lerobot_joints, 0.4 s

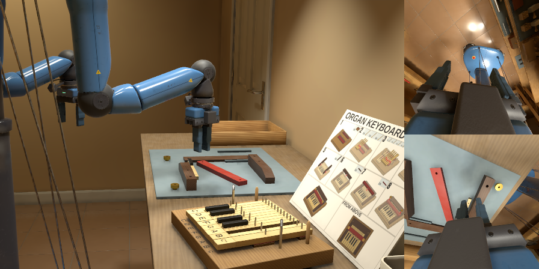R joints 28 -5 113 -1 -108 77, 361 -368 975, -1 -1 -100, -97 26 0, 22. L joints 0 -13 123 0 -109 0, 344 216 985, 0 0 -100, 0 -100 0, 94. Torso joints 835. Base. Camera -713 -1118 1300, 80 56 -21, 58 -82 2
{"right_j1.pos": 28.0, "right_j2.pos": -4.9, "right_j3.pos": 113.1, "right_j4.pos": -0.7, "right_j5.pos": -108.1, "right_j6.pos": 76.7, "right_grip.pos": 23, "left_j1.pos": 0.1, "left_j2.pos": -13.3, "left_j3.pos": 122.7, "left_j4.pos": 0.0, "left_j5.pos": -109.4, "left_j6.pos": -0.1, "left_grip.pos": 100, "t1.pos": 835.2, "forward.pos": 0.0, "left.pos": 0.0, "turn_left.pos": 0.0}

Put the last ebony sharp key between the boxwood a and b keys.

{"right_j1.pos": 10.5, "right_j2.pos": 2.4, "right_j3.pos": 104.6, "right_j4.pos": -0.3, "right_j5.pos": -107.0, "right_j6.pos": 115.1, "right_grip.pos": 23, "left_j1.pos": 0.1, "left_j2.pos": -13.3, "left_j3.pos": 122.7, "left_j4.pos": 0.0, "left_j5.pos": -109.4, "left_j6.pos": -0.1, "left_grip.pos": 100, "t1.pos": 835.2, "forward.pos": 0.0, "left.pos": 0.0, "turn_left.pos": 0.0}
